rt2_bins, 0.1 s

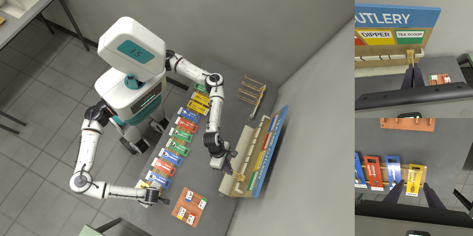R 463 -308 73, -14 -3 -99, 22 -98 0, 67. L 688 39 297, 64 5 -77, 30 -94 18, 4. Base. Camera 543 -257 1311, -21 29 -93, 71 70 5

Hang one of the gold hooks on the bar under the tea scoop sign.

0 128 128 128 128 128 128 122 128 128 127 128 128 128 255 128 128 128
